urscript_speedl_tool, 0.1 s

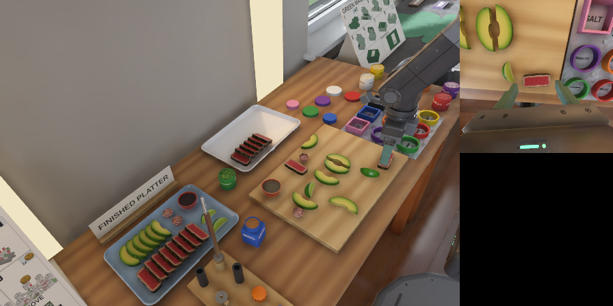R 359 634 656, 0 100 0, 55 0 83, 77. Base. Camera 693, -8 67 74, 99 12 0

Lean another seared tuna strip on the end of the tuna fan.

speedl(in_tool([0.001, 0.004, 0.091, 0.04, -0.06, 0.07]), a=5)
rq_move(83)
set_base([0.000, 0.000, 0.00])
